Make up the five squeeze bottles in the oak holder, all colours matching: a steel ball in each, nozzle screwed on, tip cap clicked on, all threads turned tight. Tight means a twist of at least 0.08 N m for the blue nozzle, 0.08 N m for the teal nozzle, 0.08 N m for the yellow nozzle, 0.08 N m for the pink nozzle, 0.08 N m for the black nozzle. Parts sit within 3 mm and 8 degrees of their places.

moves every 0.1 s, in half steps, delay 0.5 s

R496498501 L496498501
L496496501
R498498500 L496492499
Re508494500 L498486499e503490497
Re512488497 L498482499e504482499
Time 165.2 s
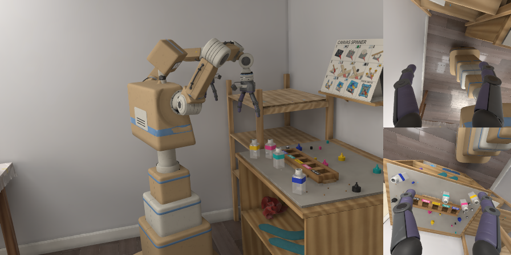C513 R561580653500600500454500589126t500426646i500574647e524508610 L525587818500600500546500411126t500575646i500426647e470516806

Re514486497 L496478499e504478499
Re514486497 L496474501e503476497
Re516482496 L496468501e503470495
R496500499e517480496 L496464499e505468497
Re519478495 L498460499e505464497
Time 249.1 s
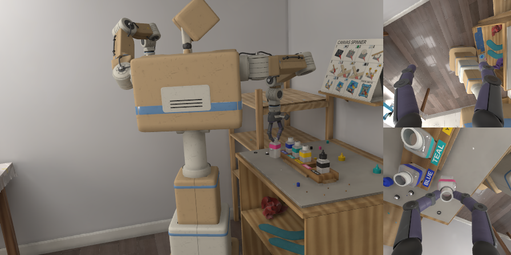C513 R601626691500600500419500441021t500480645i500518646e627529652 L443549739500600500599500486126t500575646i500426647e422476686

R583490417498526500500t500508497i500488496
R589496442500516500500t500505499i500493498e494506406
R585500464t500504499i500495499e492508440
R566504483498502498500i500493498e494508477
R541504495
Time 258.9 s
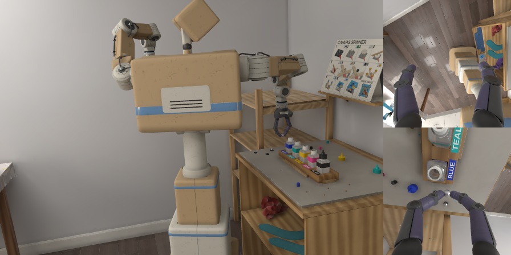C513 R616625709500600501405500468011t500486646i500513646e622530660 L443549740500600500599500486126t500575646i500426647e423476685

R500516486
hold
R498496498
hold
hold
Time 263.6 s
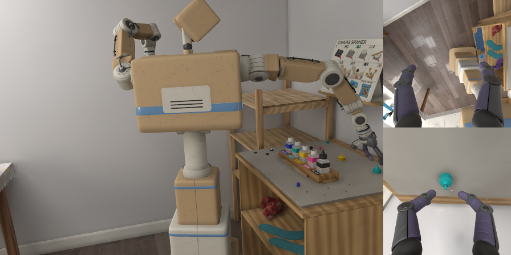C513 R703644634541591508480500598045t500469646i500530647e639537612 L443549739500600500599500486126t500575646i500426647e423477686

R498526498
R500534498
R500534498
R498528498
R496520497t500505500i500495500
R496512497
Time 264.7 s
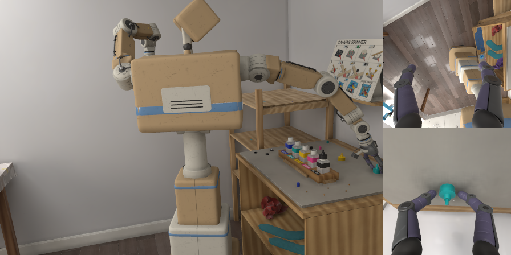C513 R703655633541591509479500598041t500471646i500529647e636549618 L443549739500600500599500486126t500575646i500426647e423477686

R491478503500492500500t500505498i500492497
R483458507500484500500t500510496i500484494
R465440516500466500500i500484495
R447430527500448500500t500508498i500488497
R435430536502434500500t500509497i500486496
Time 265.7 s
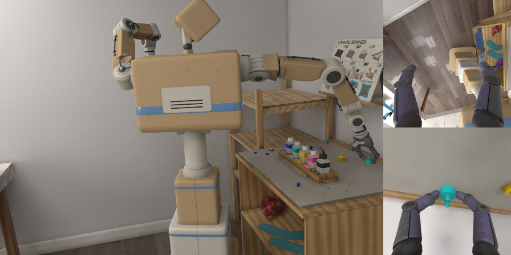C513 R695643639537591520452500588029t500478646i500523646e639535608 L443549739500600500599500486126t500575646i500426647e423477686

R438472540500426500500
R438476540500426500500t500511496i500483494
R438478540500428500500t500512495i500481493
R438482542500428500500t500508497i500487496
R436484544500426502500t500509497i500485495
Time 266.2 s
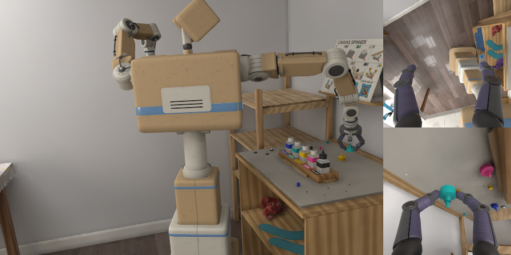C513 R678631650517591539408500539028t500479646i500523646e638526597 L443549739500600500599500486126t500575646i500426647e423477686

R435486546500428502500t500508498i500487496
R433488547500428500500t500507498i500489497
R428490551500426500500t500506498i500490497
R422492554500426500500i500492498
R418494555500430500500t500507498i500489497
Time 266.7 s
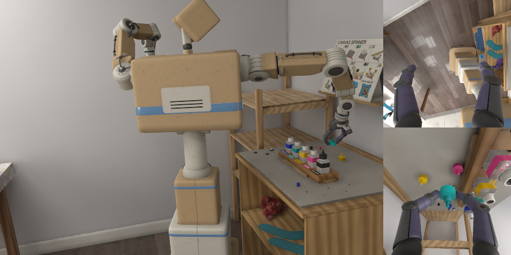C513 R661627662490591541403501474028t500478645i500523646e638525599 L443549739500600500599500486126t500575646i500426647e423477686

R422496552500438500500t500506499i500492498
R431498547500450500500
R446500533500468500500t500506498
R464502518500484500500
R483502507
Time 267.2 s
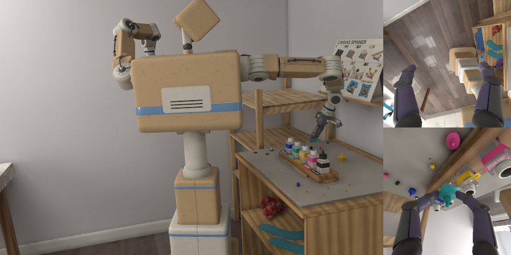C513 R642625675466591525440500420029t500478646i500523646e639533614 L443549739500600500599500486126t500575646i500426647e423477686

R491502503
hold
hold
R496496497
hold
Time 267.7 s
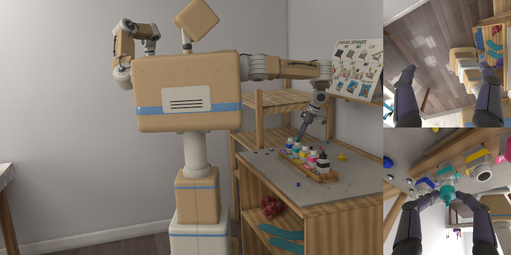C513 R628625684459590513469500405029t500478646i500523646e636537629 L443549740500600500599500486126t500575646i500426647e423476686

hold
hold
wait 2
R498500498
R496504497
R496504497
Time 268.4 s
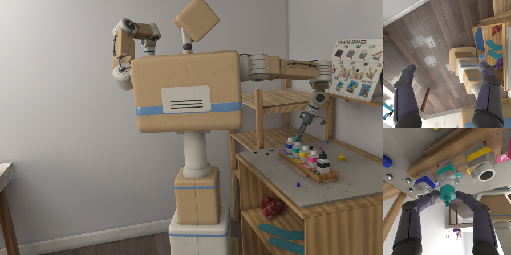C513 R628626685460590513469500405029t500478646i500523646e636538630 L443549739500600500599500486126t500575646i500426647e423477686

R496502497
R498504498
R496506497
R496502497
hold
Rt500507498i500489497
Rt500506499i500491498
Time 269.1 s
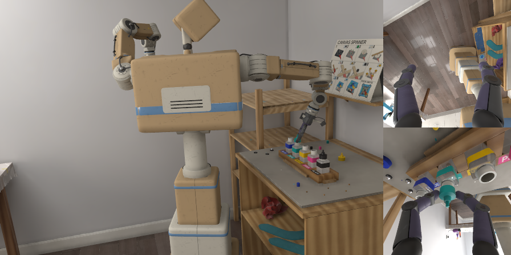C513 R628627685459590513469500405029t500478646i500523646e636538630 L443549739500600500599500486126t500575646i500426647e423477686

Rt500504499i500493498
Rt500501500i500498500
R496496497t500499500i500501500
Rt500497500i500504500
R496496497501496496500t500496500i500505500
R496494499505476485500
R494494499511454473500i500502500
R492494499512442468500t500498500i500501500e501480508
R492494499508440465500e498484512
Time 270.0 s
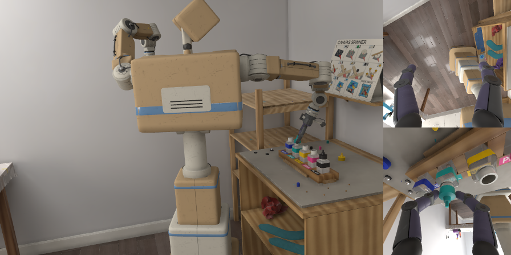C513 R628628685460590513469500405031t500476646i500524647e636539631 L443549739500600500599500486126t500575646i500426647e423477686

R494494499504440466500
R494496499501438468500
R494496499499438469500
R494496499495442473500t500505500i500495500
R494496499495464483500
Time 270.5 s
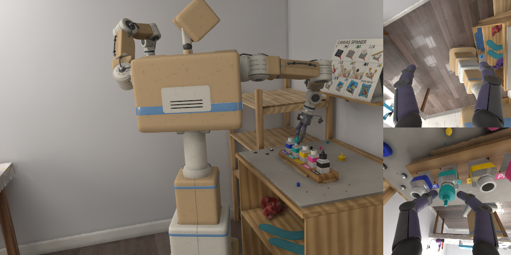C513 R627628685472595509497508400039t500472646i500528647e636536631 L443549739500600500599500486126t500575646i500426647e423477686

R496498499499486494500t500505500i500495500
R498498498500498498500t500505500i500495500
R499498496t500501500i500499500
Rt500505498i500492497
Rt500511496i500484494
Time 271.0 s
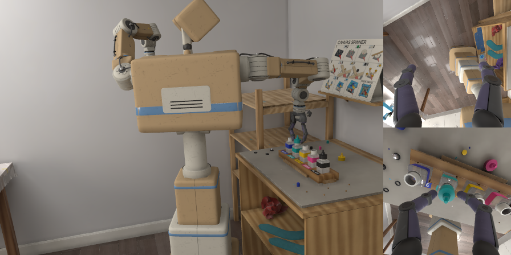C513 R627628685497600501552502415039t500472646i500528647e635535636 L443549739500600500599500486126t500575646i500426647e423477686

R498498500500508500500t500515495i500479492
R496496499500544500500
R496496497500584500500
R498496498500604500500
R498498498500606500500
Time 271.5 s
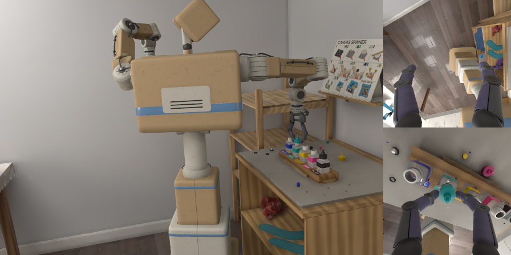C513 R627628685500600500558500418031t500476646i500523647e634535637 L443549739500600500599500486126t500575646i500426647e423477686

R496498497500610500500
R496496497500610500500
R498496498500610498500e497504504
R498498498500608498500
R496498497500606500500
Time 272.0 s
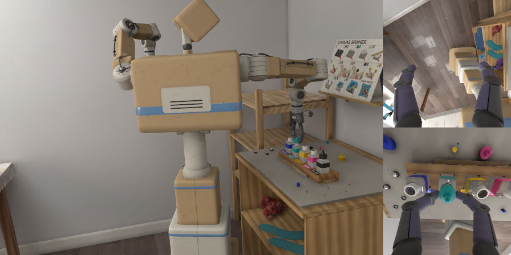C513 R627628685500600500511500401028t500478646i500522646e634536637 L443549739500600500599500486126t500575646i500426647e423477686

R496496497500608500500
R496496497500610500500
R498498498502608500500
R498498498502610500500e499500504
R496496497500608500500
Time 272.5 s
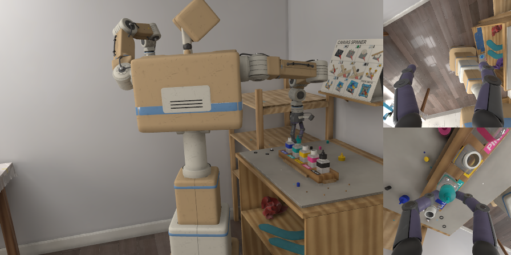C513 R627628685501600500422501437028t500478646i500522646e634538636 L443549739500600500599500486126t500575646i500426647e423476686

R496496497500608502500
R498498498500610500500e497502506
R498498498500610500500
R496498499500610500500
R496498497500610500500e497504504
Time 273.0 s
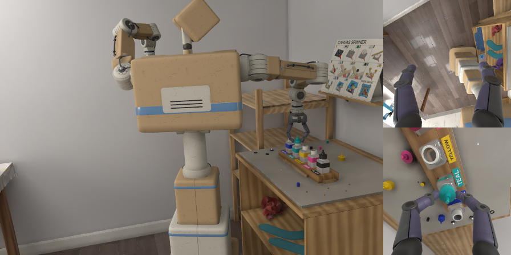C513 R627628685501600500405500531028t500478646i500522646e634539636 L443549739500600500599500486126t500575646i500426647e423477686

R498496498502608500500e499496504
R498496498502608500500
R498498498500610500500
R496498497500610500500
R496496497500600500500t500510496i500485495e499500506
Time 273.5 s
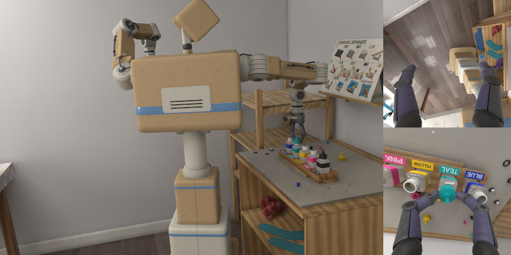C513 R627629685500600500475500597028t500478646i500522646e634540636 L443549739500600500599500486126t500575646i500426647e423476686

R498496498500564500500t500503499i500495499
R498494500t500499500i500501500
Rt500497500i500503500
Rt500496500i500504500
hold
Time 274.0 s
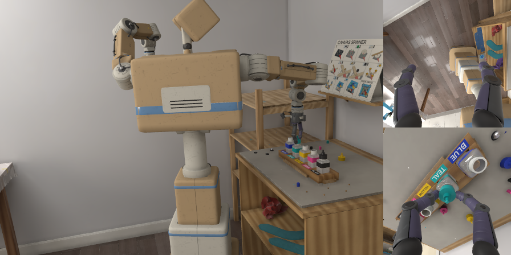C513 R627629685500600500567500574028t500478646i500522646e634540636 L443549739500600500599500486126t500575646i500426647e422476686

Rt500497500
R498496498500494498500
R498496498500456498500i500501500
R496496497500416500500t500499500
R496496497500396500500i500501500
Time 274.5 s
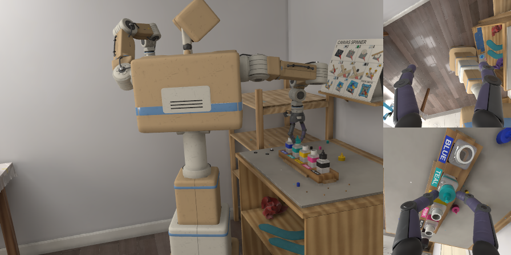C513 R627628685500600500585500553034t500475646i500525646e634540636 L443549739500600500599500486126t500575646i500426647e423477686

R498496498500394500500
R498498498500392500500
R498496498500390500500
R496496497500388500500
R496496497500392500500
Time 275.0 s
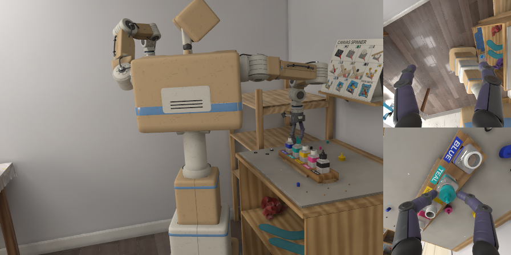C513 R627628685500600500565500576039t500472646i500527646e634539636 L443549739500600500599500486126t500575646i500426647e423477686

R498498498500390500500
R498496498500392498500e498490510
R496496499500392498500
R496496497500392500500
R498498498500390500500
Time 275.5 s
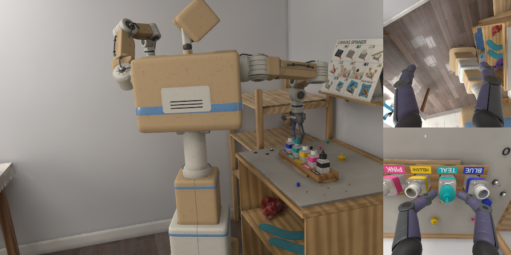C513 R627628685500600500472500596040t500471646i500528646e634538636 L443549739500600500599500486126t500575646i500426647e423477686

R498496498500390500500
R498496498500392498500
R498496498500390498500
R498496498500392500500e498490510
R496496499500392500500
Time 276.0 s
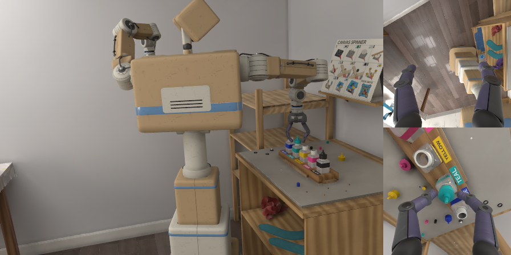C513 R627628685500600500404500529040t500471646i500528646e634537637 L443549739500600500599500486126t500575646i500426647e423476686

R496496499500392500500
R496496497500390500500
R498498498500390498500
R498496498500390498500
R498496498500392500500
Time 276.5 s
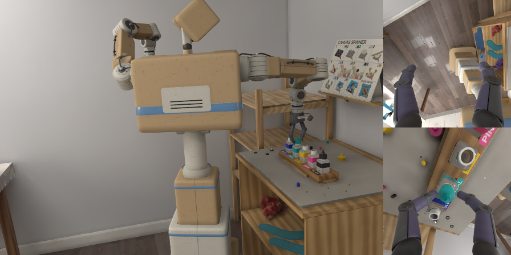C513 R627628685500600500424500435040t500471646i500528646e634535637 L443549739500600500599500486126t500575646i500426647e423477686

R496496497500398500500t500504500i500496500
R496498497500434500500
R498498498500476500500t500505500
R498498498t500504500i500496500e497492506
Rt500504500i500496500
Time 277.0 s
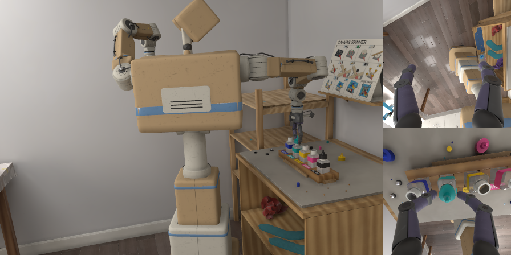C513 R627628685500600500513500401040t500471646i500528646e634534638 L443549739500600500599500486126t500575646i500426647e423477686

Rt500501500i500500501
Rt500505499i500492498
Rt500510496i500484494
Rt500514495i500479492
R498498498500524500500
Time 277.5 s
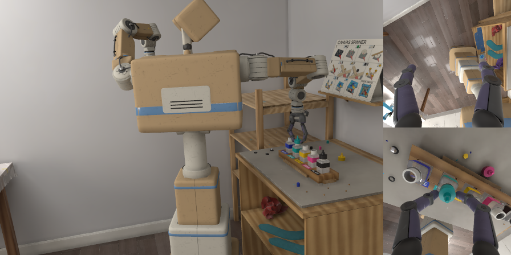C513 R627629685500600500558500419032t500476646i500524646e634532638 L443549739500600500599500486126t500575646i500426647e423476686

R498496500500566500500t500514495i500480493
R498496498500596500500
R498496498500606500500
R496498497500608500500
R496498497500608500500
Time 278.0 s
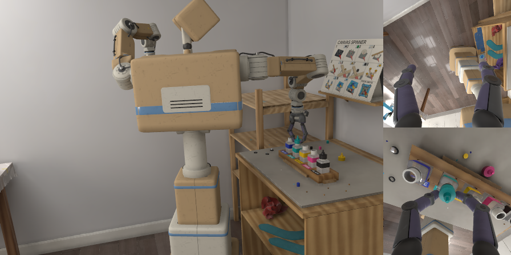C513 R627629685500600500558500419028t500478646i500522646e634532638 L443549739500600500599500486126t500575646i500426647e422476686

R498496498500608500500
R498496498500608500500
R496498499500610500500
R496498497500610500500e499502508
R496496497500608500500
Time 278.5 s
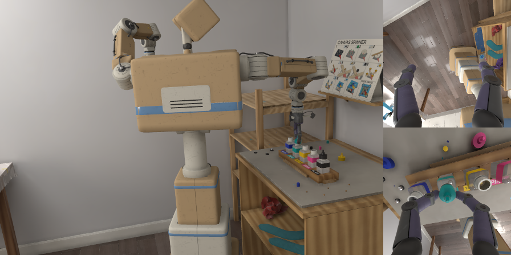C513 R627629685500600500482500402028t500478645i500522646e634534638 L443549739500600500599500486126t500575646i500426647e422476686

R496496497500608500500
R496498497500608500500
R498498500500608500500
R498498500500608500500
R496498497500608500500
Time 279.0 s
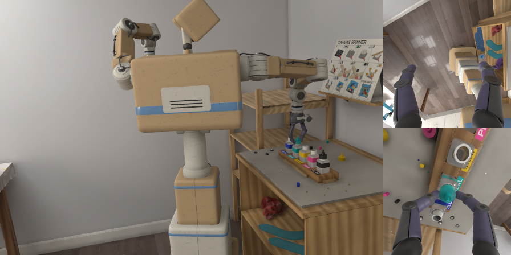C513 R627629685500600500408500461028t500478645i500522646e634536637 L443549739500600500599500486126t500575646i500426647e423477686

R496496497500608500500
R498496498500606500500
R498498498502608500500
R498498498502608500500e498504502
R496496497500608500500
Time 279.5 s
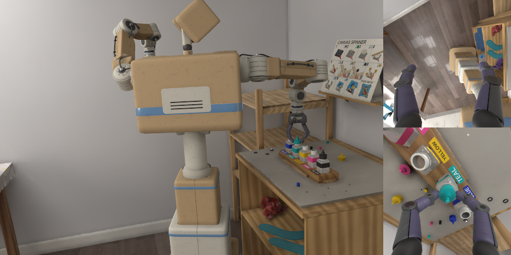C513 R627629685501600500417500556028t500478645i500522646e634538637 L443549739500600500599500486126t500575646i500426647e423477685

R496496499500608500500
R498498498500608500500
R498498498502608500500
R496496497502586500500t500507498i500489497
R498494498500542500500t500499500i500499500
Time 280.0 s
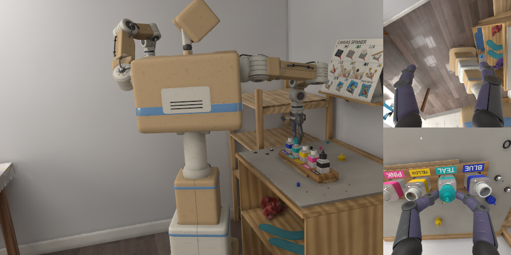C513 R627629685500600500501500600028t500478645i500522646e634539636 L443549739500600500599500486126t500575646i500426647e423477685

R498494498t500498500i500502500
Rt500496500i500504500
hold
hold
Rt500498500
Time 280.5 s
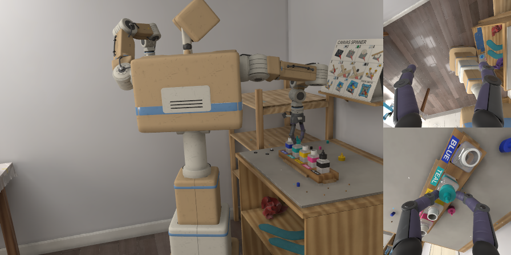C513 R627629685500600500581500559028t500478645i500522646e634541635 L443549739500600500599500486126t500575646i500426647e423477686

Ri500502500
R498496498500494500500
R496496497500456500500t500499500e499494508
R496498497500416498500
R498496500500394498500
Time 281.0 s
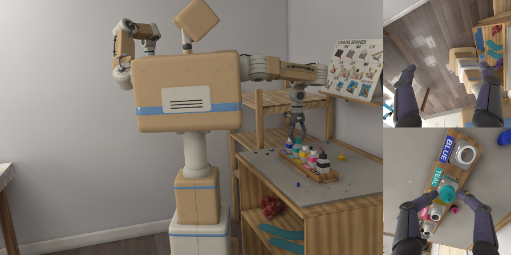C513 R627629685500600500584500555037t500473646i500526646e634541636 L443549739500600500599500486126t500575646i500426647e423477686

R498496498500392500500
R496496497500390500500
R496496497500390500500
R496496497500390500500e498492510
R498498498500392500500
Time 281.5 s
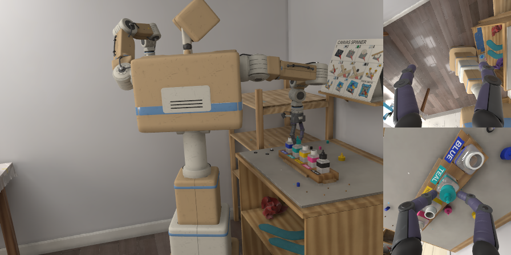C513 R627629685500600500563500578040t500471646i500528646e634540636 L443549739500600500599500486126t500575646i500426647e423476686

R498496500500390500500
R498496498500392500500
R496496497500390500500
R496498497500392498500
R496496499500392498500
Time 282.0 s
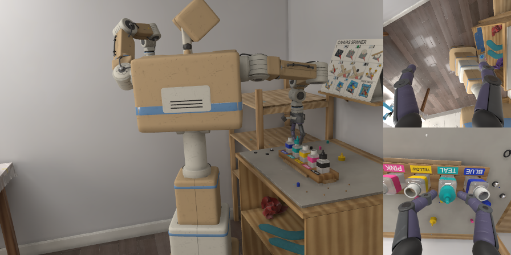C513 R627629685500600500469500595040t500471646i500528646e634539636 L443549739500600500599500486126t500575646i500426647e423476686

R498496498500390500500e499490508
R498496498500388500500
R498496498500392500500
R496496497500390500500
R498496500500390498500
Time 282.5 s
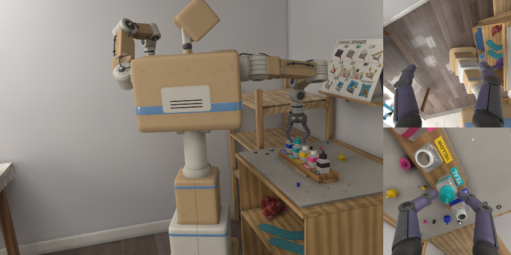C513 R627629685500600500403500526040t500471646i500528646e634537636 L443549739500600500599500486126t500575646i500426647e423476686

R498496498500392498500
R496496497500390500500
R496496497500388500500e498488510
R498498498500390500500
R498496498500390500500
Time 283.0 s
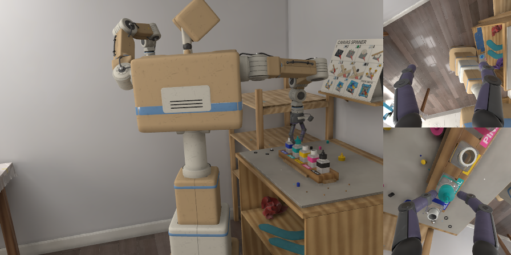C513 R627629685500600500427500432040t500471646i500528646e634535637 L443549739500600500599500486126t500575646i500426647e423476686

R498496498500400500500t500504500i500496500
R498498498500436498500
Rt500504500i500496500
Rt500504500i500496500
R496498497t500504500i500496500
